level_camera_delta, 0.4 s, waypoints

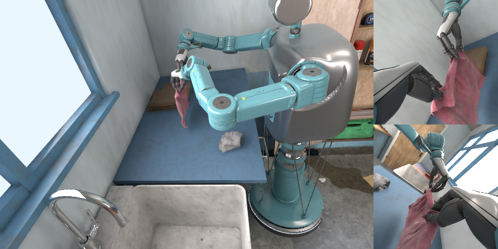R -111 514 1106, -12 95 -29, -34 -31 -88, 1, tips 18 38 124, 21 54 126, 9 54 126. L -129 515 968, -23 95 21, 69 31 -65, 1, tips 14 -36 125, 21 -51 126, 6 -53 127. Base. Camera 1634, -11 61 79, 99 17 0

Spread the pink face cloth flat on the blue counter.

R500502502501501500499t503538479i497472485m496485491 L500501498499500500499t507457477i496528484m499517490 B500500500
